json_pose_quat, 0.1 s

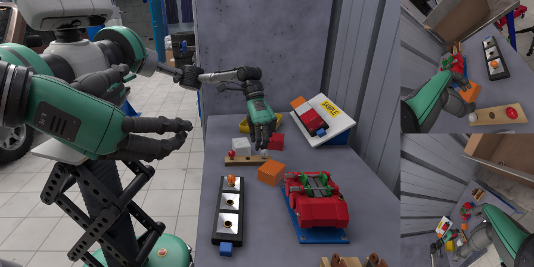R 459 -314 408, 15 98 -14, 78 -20 -60, 96, tips 15 -12 123, 21 106 124, 4 106 125, -13 107 122, -28 104 102. L 536 132 109, 0 0 -100, -53 85 0, 35, tips 15 -22 125, 24 -72 125, 6 -72 125, -10 -41 64, -22 -40 58. Base. Camera 634 -587 513, -33 83 -45, 94 34 -8
{"right": {"position": [0.459, -0.314, 0.408], "rotation": [0.563, -0.699, -0.286, -0.334], "gripper": 0.096, "thumb": [0.015, -0.012, 0.123], "index": [0.021, 0.106, 0.124], "middle": [0.004, 0.106, 0.125], "ring": [-0.013, 0.107, 0.122], "little": [-0.028, 0.104, 0.102]}, "left": {"position": [0.536, 0.132, 0.109], "rotation": [0.000, -0.275, 0.961, 0.002], "gripper": 0.035, "thumb": [0.015, -0.022, 0.125], "index": [0.024, -0.072, 0.125], "middle": [0.006, -0.072, 0.125], "ring": [-0.010, -0.041, 0.064], "little": [-0.022, -0.040, 0.058]}, "base": [0.000, 0.000, 0.000]}

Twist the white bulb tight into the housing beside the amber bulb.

{"left": {"position": [0.552, 0.171, 0.105], "rotation": [0.000, -0.357, 0.934, 0.003], "ring": [-0.010, -0.041, 0.066], "little": [-0.022, -0.040, 0.059]}}
